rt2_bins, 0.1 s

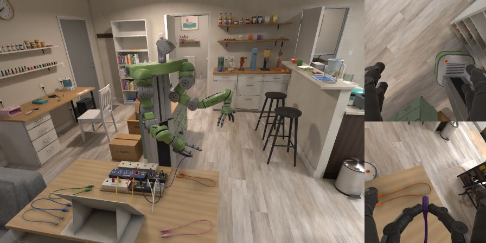R 538 -157 1041, 17 65 -74, 89 21 40, 126, tips 18 -83 143, 18 83 143, -18 11 147, -18 -12 147. L 363 385 1023, 0 0 -100, 0 -100 0, 126, tips 18 74 147, 18 -74 147, -18 -74 147, -18 74 147. Base. Camera 1382 -831 1775, -73 54 -43, 61 79 -4

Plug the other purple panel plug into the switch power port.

0 124 120 136 110 115 141 0 128 128 128 128 128 128 128 128 128 128 128 128 128 128 128 128 128 128 0 128 128 128 128 128 128 128 128 128 128 128 128 128 128 128
